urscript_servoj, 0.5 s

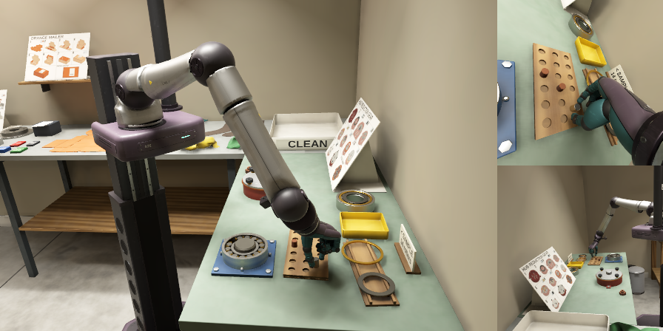R joints -9 77 0 66 -126 -48 52, 586 193 886, 1 0 -100, -8 100 0, 14, tips 15 26 124, 15 67 126, 6 43 74, -10 40 66, -21 39 59. Torso joints 879. Base. Camera 1113 -409 1461, -74 56 -37, 62 78 -6
servoj([-0.1486, 1.3397, -0.0067, 1.1565, -2.1966, -0.8420, 0.9071])
rq_move(218)
set_thumb([0.015, 0.026, 0.124])
set_index([0.015, 0.067, 0.126])
set_middle([0.006, 0.043, 0.074])
set_ring([-0.010, 0.040, 0.066])
set_little([-0.021, 0.039, 0.059])
set_torso([0.879])
set_base([0.000, 0.000, 0.0000])

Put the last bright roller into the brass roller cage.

servoj([-0.1554, 1.3423, -0.0146, 1.1484, -2.2037, -0.8557, 0.9229])
rq_move(239)
set_thumb([0.015, 0.031, 0.124])
set_index([0.015, 0.060, 0.126])
set_middle([0.006, 0.044, 0.074])
set_ring([-0.010, 0.041, 0.066])
